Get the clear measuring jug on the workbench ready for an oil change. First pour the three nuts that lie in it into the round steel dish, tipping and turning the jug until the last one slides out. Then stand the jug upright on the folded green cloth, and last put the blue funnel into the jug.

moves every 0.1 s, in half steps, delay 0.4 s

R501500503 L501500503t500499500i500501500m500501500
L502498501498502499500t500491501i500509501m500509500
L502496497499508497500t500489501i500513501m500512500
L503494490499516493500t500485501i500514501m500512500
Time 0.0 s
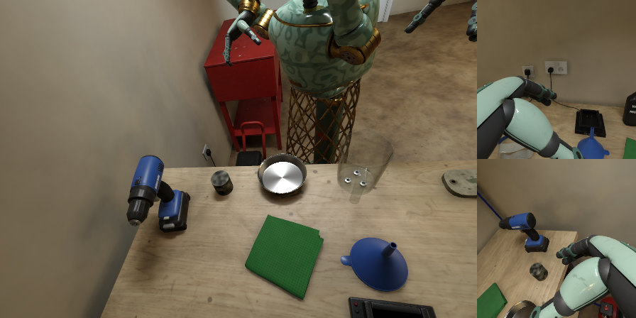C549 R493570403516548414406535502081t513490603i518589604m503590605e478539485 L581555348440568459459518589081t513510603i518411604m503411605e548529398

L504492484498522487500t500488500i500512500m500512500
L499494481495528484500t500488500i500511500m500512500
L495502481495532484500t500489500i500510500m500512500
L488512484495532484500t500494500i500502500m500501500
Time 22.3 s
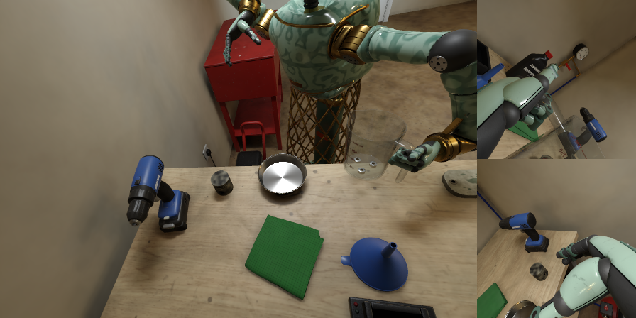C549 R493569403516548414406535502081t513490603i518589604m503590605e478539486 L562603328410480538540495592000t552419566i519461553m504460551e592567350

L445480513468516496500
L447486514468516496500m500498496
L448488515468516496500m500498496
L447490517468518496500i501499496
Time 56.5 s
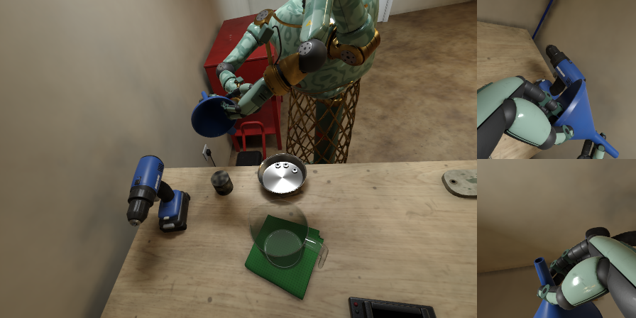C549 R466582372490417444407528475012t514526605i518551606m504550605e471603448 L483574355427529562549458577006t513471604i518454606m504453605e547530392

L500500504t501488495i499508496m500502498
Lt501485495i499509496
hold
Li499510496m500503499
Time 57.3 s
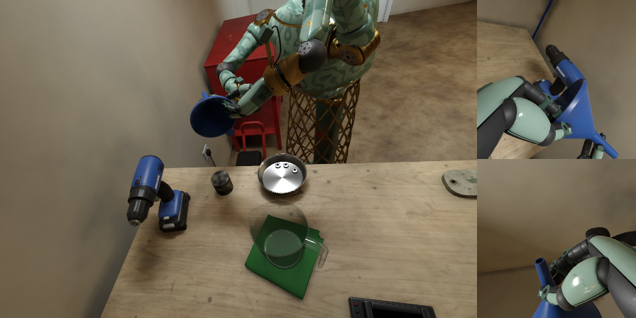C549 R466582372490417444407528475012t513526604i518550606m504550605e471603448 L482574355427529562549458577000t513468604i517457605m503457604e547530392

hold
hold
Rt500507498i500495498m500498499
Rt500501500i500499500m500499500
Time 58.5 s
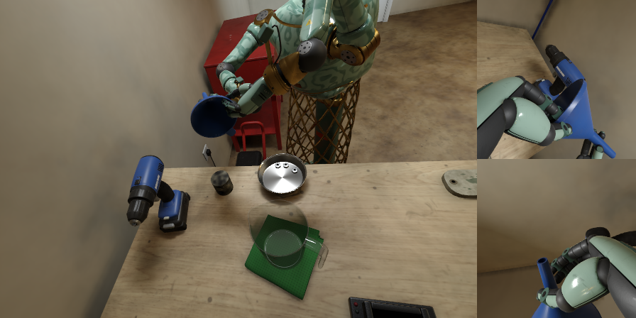C549 R466582372490417444407528475019t513522604i518554606m504554606e471603448 L482574355427529562549458577000t513468604i517457605m503457604e547530392

hold
hold
hold
hold
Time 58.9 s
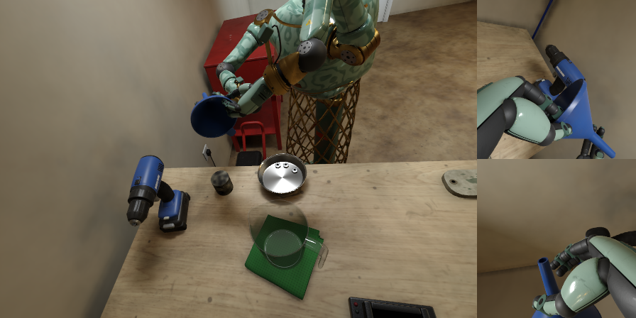C549 R466582372490417444407528475040t513513604i518566605m504566606e471603448 L482574355427529562549458577000t513468604i517457605m503457604e547530392

R502502505
R502508508
R502518517 L503498499498500499500
R503530527 L506496494495500497500
R500536537t500492500i500508500m500508500 L511490483489498496500
R494536544t500490500i500510500m500510500 L517480469480498491500
R487530548i500508500 L524474456472498489500
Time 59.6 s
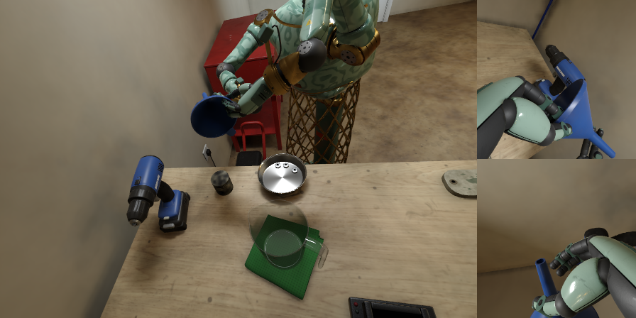C549 R466583373490417444407528475040t513513604i518566605m504566606e471604448 L482574355427530562548458577000t513468604i517457605m503457604e547530392

R482522549e487512543 L527474451467496486500
R483516543 L527476451465496485500
R487510532 L526476453467496486500m500504498
R492504518 L525478455467496486500
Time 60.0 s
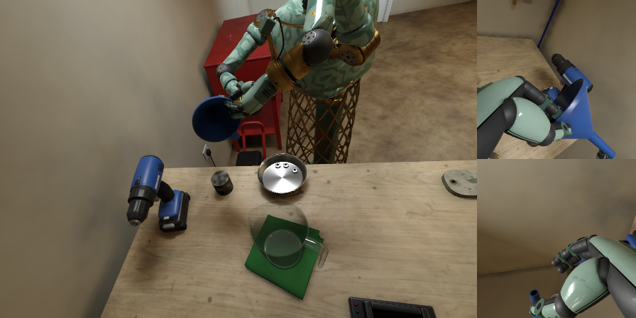C549 R465591381490418444407528475055t513506605i518574605m504573606e469607453 L485571349429540557546465582000t513468604i517457605m503457604e548530392

L523482455467496486500
L522486457467496486500
R502500501 L522488460467496486500
L523490462465496485500
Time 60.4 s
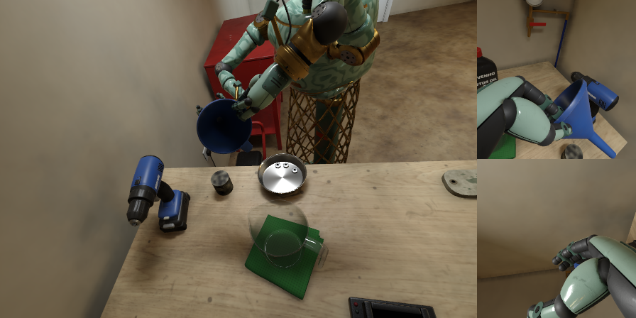C549 R461594388490417444407528475059t513503605i518575605m504576606e467608462 L491566337433561543541482590000t513468604i517457605m503458604e548530392

L519494465465496485500
L517498469467496486500
L517502469467496486500
L517506469465496485500
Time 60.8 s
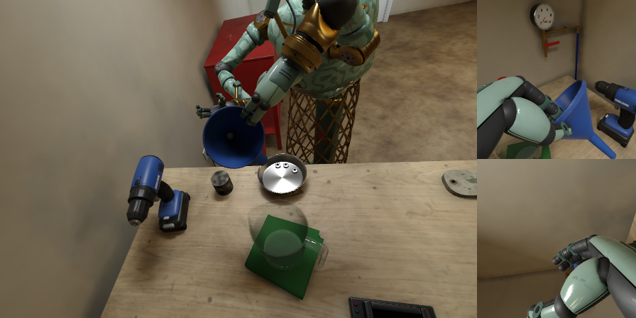C549 R461594388490417444407528475060t513503605i518575605m504576606e467608462 L496564327440576523537501593000t513468604i517457605m503458604e547531391

L516510470465498485500
L516516472467498486500e498502495
L513520473467496486500t500488495m501503498e502500492
L513524473467496486500
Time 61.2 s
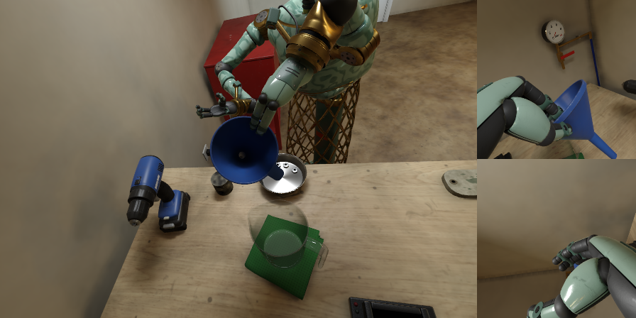C549 R461594389490417445407528475060t513503605i518575605m504576606e467608462 L500564318449586501536521591000t513468604i517457605m503458604e545532392

L514530476467496486500
L513536477468496484500e483512489
L513544480469496485500i500508497
L509538484473498487500
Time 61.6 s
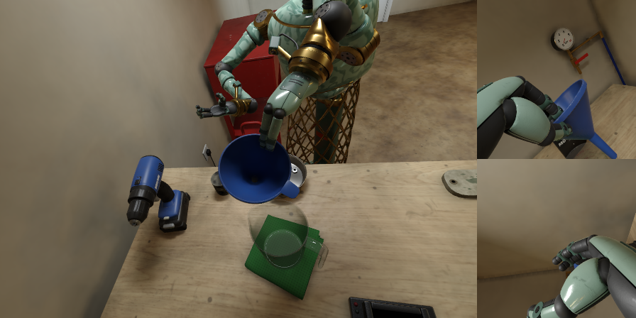C549 R461594388490417444407528475060t513503605i518575605m504576606e467608462 L503568310459588477537539584000t512469604i517457605m503458604e545532392

L503522490480498491500e454532497
L502510497489500496500e477518496
L503504502494500499500e490510494
L505500503e496506495
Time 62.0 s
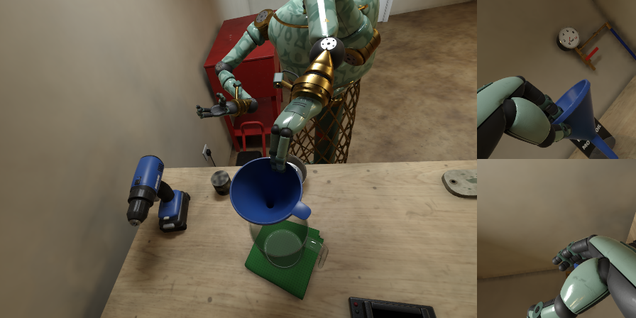C549 R461594388490417444407528475060t513503605i518575605m504576606e467608462 L506577304469584456540553575000t512469604i517458605m504457604e541534390

hold
hold
L501512503t502487496m500504498
L500530504501498503500e489512487
